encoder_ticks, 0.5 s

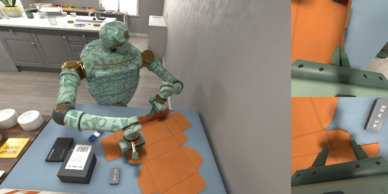R joints 97 20 -85 76 118 -108 94, 597 -93 43, 1 4 -100, -6 -100 -4, 67. L joints 56 39 -42 126 115 -117 14, 427 109 47, -1 -43 -90, -100 5 -1, 3. Torso joints 208. Base. Camera 922 -243 690, -66 41 -63, 49 87 5
3152,2277,1085,2915,3393,815,3114,67,2681,2490,1567,3478,3359,715,2210,3,208,0,0,2048

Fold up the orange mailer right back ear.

3204,2158,1084,2813,3446,786,3147,66,2673,2484,1565,3466,3354,716,2196,0,207,0,0,2048
